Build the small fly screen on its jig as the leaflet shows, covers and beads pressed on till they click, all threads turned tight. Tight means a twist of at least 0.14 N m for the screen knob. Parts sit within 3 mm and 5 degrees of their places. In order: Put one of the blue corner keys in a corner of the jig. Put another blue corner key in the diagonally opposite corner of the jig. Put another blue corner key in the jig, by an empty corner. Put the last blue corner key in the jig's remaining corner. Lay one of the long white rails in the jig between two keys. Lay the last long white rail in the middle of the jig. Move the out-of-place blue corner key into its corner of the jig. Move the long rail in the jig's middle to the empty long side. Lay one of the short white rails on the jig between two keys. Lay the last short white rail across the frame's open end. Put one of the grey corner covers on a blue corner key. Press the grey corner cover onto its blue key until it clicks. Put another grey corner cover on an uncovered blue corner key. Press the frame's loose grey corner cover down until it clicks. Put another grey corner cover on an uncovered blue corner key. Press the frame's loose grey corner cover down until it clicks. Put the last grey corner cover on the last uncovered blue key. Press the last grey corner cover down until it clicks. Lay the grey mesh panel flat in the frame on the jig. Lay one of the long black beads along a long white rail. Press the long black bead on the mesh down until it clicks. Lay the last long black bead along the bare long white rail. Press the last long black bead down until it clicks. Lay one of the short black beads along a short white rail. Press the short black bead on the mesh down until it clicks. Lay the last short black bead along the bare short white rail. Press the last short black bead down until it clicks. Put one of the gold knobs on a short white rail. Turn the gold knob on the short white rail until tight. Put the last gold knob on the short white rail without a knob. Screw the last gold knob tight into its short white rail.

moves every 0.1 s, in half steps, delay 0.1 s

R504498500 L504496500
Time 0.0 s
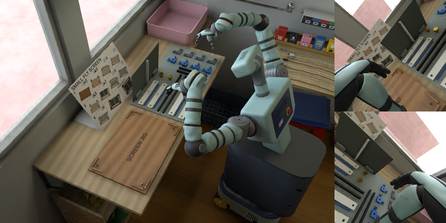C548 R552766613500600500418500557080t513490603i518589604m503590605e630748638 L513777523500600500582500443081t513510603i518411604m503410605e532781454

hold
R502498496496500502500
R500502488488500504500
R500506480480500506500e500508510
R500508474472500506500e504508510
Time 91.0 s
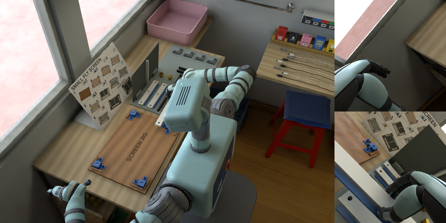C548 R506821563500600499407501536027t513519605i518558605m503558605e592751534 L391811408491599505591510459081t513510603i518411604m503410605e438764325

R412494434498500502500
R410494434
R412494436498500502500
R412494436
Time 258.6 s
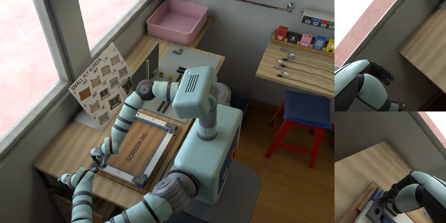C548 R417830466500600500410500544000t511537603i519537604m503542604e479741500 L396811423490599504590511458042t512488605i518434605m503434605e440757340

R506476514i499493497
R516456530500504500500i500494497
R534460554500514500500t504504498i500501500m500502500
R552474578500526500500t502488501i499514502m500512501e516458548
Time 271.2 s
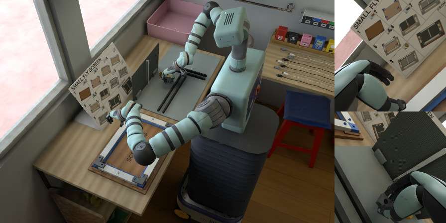C548 R501823599499600500401499511017t513523604i518552605m503552605e560730640 L436811511490599504590510458042t512488605i518434605m503434605e480756428

R464494446500464500500e452488470
R462494448500464502500e454492468
R462496448498462502500
R462494448498462500500
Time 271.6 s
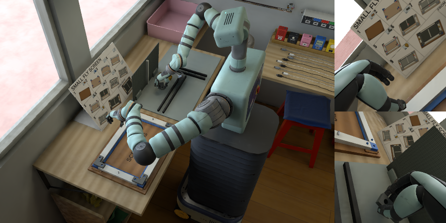C548 R492822587499600500402499482017t513523604i518552605m503552605e550728634 L436811511490599504590510458042t512488605i518434605m503434605e480756428

R462496448500464500500
R460494448500464500500
R462494446500464500500
R462494446500464502500
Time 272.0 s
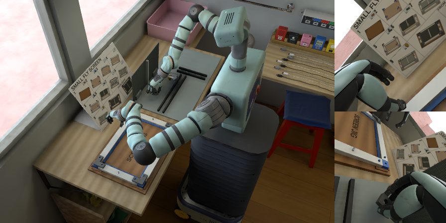C548 R484822577500600500409499459017t513523604i518552605m503552605e540725624 L436811511490599504590510458042t512488605i518434605m503434605e480756428

R462494448500462502500
R462494448500462500500
R462496448500464500500
R462496448500464502500
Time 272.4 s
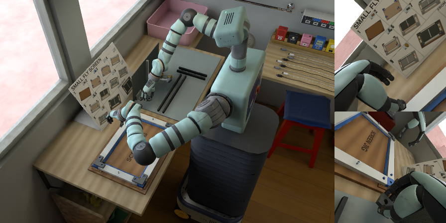C548 R474822563500600500427500432017t513523604i518552605m503552605e529722610 L436811511490599504590510458042t512488605i518434605m503434605e480756428

R462498448500464502500
R464500450498464500500
R464508452498464500500
R468516456500466502500e480558450
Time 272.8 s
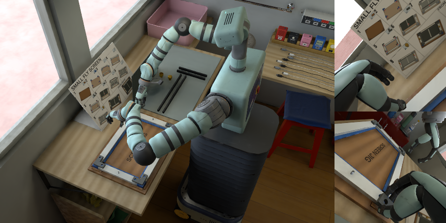C548 R466822553500600499446499416017t513523604i518552605m503552605e522725594 L436811511490599504590510458042t512488605i518434605m503434605e480756428

R480524468500478502500e490560474
R492530486e496552492
R500518498e500532502
R504504500e500512500
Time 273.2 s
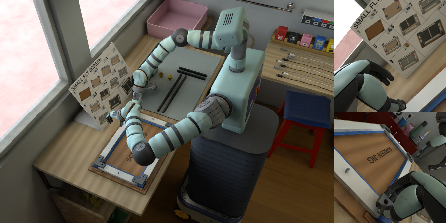C548 R460828546500600499461499408017t513523604i518552605m503552605e519736587 L436811511491599504590510458042t512488605i518434605m503434605e480756428

hold
hold
R502496502
hold
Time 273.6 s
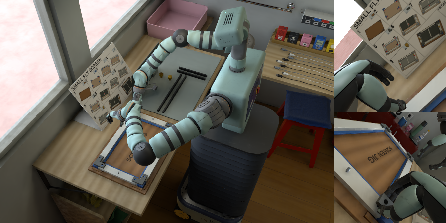C548 R460829546499600499460499408017t513523604i518552605m503552605e519737587 L436811511490599504590510458042t512488605i518434605m503434605e480756428

R504498502500498500500
R504500502502496502500
R504504502504496502500
R504506502e500518502
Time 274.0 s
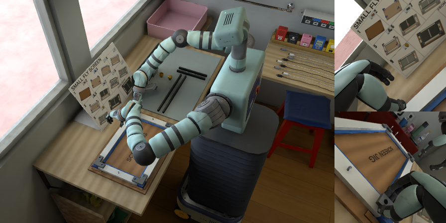C548 R460829546499600500462500407017t513523604i518552605m503552605e519737587 L436811511491599504590510458042t512488605i518434605m503434605e480756428

R502504500e502520508
R502504502
R504504502
R504504500
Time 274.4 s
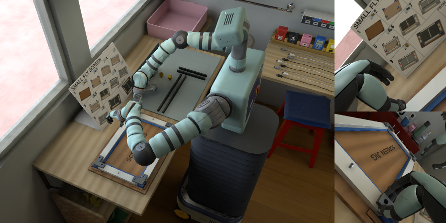C548 R460831546499600501463500407016t513523604i518553605m503553605e519740588 L436811511491599504590510458042t512488605i518434605m503434605e480756428

R504506500
hold
hold
Rt500513497i499493498m500495499
Rt500504499i500498499m500498499e502512506
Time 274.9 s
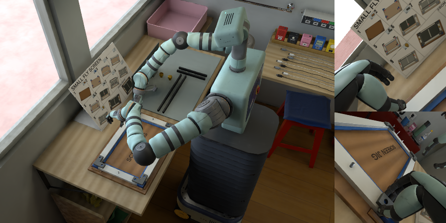C548 R460832546498600501463500407017t513523604i518553605m503553605e519741588 L436811511490599504590510458042t512488605i518434605m503434605e480756428

Rt500499500i500501500m500501500
Rt500499500
Rt500498500i500502500m500502500
Rt500498500i500502500m500502500
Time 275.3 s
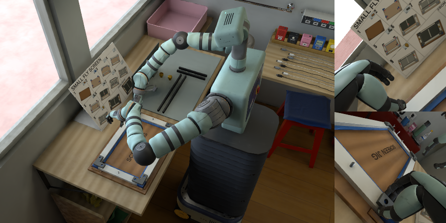C548 R460832546499600501463500407020t513521605i518554605m503554605e520742589 L436811511491599504590510458042t512488605i518434605m503434605e480756428

Rt500495500i500507500m500508500
Ri500508500m500509500
Rt500498500m500509500
Ri500502500m500503500
Rm500499500
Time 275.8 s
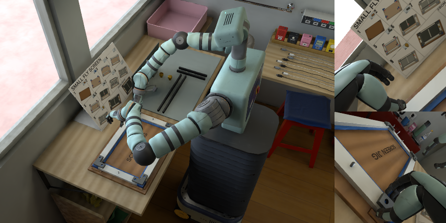C548 R460832546499600501463500407033t513517605i518562605m503563605e520742589 L436811511491599504590510458042t512488605i518434605m503434605e480756428

hold
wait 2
R502494502
R502488502
R504482502
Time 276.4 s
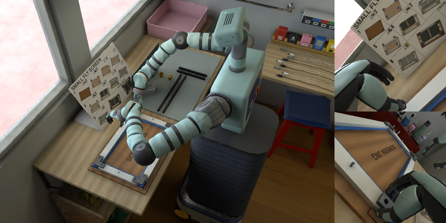C548 R460832546499600501463500407032t513517605i518562605m503562605e520742589 L436811511490599504590510458042t512488605i518434605m503434605e480756428

R504476500
R502476500t500503500i500498500m500497500
R498486502498506500500t500505500i500496500m500495500
R496494504498512500500t500505500i500496500m500495500
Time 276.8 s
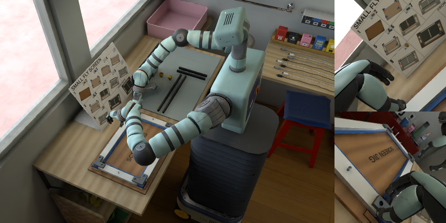C548 R460828546498600501462500407029t513518605i518561605m503560605e520738590 L436811511490599504590510458042t512488605i518434605m503434605e480756428

R494496504500514500500t500505500i500496500m500495500
R494496502500514500500t500504500i500496500m500495500
R494498502500516500500t500504500i500496500m500495500
R494498502500516500500t500504500i500496500m500495500
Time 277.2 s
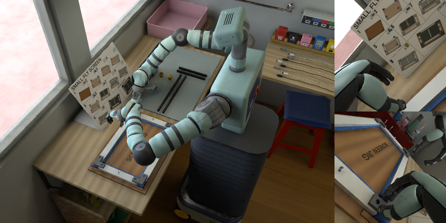C548 R458828547499600500452500412018t513524605i518556605m503554605e520737589 L436811511491599504590510458042t512488605i518434605m503434605e480756428

R494498504500516500500t500504500i500496500m500495500
R494498504498514500500t500504500i500496500m500494500
R494498502498514500500t500505500i500495500m500494500
R494498502500516500500t500505500i500495500m500494500
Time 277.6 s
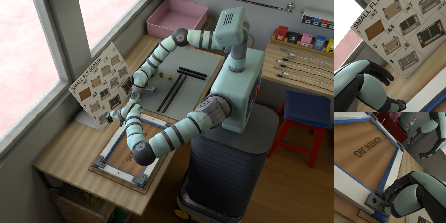C548 R456828547499600500444500417009t513528605i518552605m503549606e519737589 L436811511490599504590510458042t512488605i518434605m503434605e480756428

R494496502500516500500t500505500i500495500m500495500
R494496502500514500500t500505500i500495500
R496496502500508500500t500505500i500495500
R500496502t500503499i499498499m500499499
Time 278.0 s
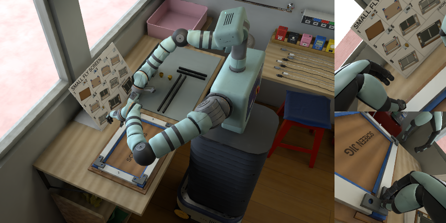C548 R454828548500600500434500425000t513534605i518545606m503542606e519736587 L436811511490599504590510458042t512488605i518434605m503434605e480756428

Rt500508497i499495498m500497498
Rt501512495i499492497m500496498
Rt500506498i500496499m500498499
Rt500503499i500497499m501499500
R504498502
R506498504
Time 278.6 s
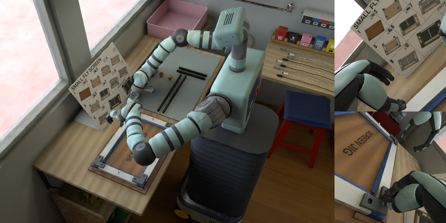C548 R454828548500600500434500425000t512537604i518544605m503541605e519736587 L436811511490599504590510458042t512488605i518434605m503434605e480756428

Rm500499499
hold
hold
R502498500
R502504500
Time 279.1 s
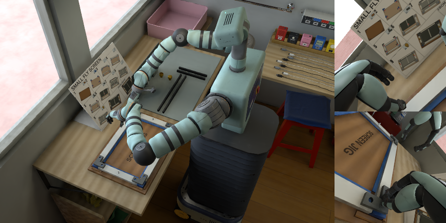C548 R454828548500600500434500425000t513536604i518544605m504541605e519736587 L436811511490599504590510458042t512488605i518434605m503434605e480756428

R504510500
R504510502
R504514502t501506498i499496498m500498499
R504516500t501512495i499492496m500496498
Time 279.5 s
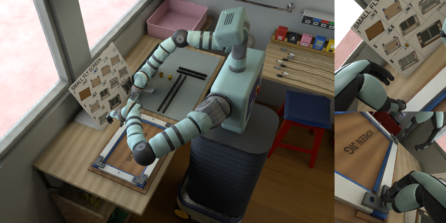C548 R454829548500600500434500425000t513536604i518544605m504541605e519737587 L436811511490599504590510458042t512488605i518434605m503434605e480756428

R504516502t502516493i499489495m500495497
Rt502514494i499490496m501493498
R502514500t502514494i498490496m501496498
hold
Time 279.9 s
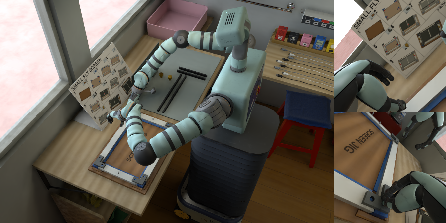C548 R454830548499600500433499425000t513538604i519543605m503539604e519738587 L436811511490599504590511458042t512488605i518434605m503434605e480756428

hold
R508486508 L508498518490510504500t500494500i500505500m500505500
R516458520500504500500 L514498536480520510500
R528450540498518502500 L520494544476524512500t500494500i500505500m500505500
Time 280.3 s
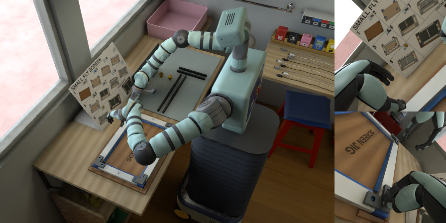C548 R455829549500600500434500425000t512538603i517543605m504539604e519737588 L437811512489599502589510455041t512488605i518434605m503435605e480757430

R544460558498528502500t502514494 L526492544476524514500t500495500i500504500m500504500
R552470566498534502500 L528494542478524516500t501496499i500502500m500501500
R550480566498536502500 L524496542480524516500t500499500m500502500
R548486566500536500500 L522498542480524516500t500497500i500502500
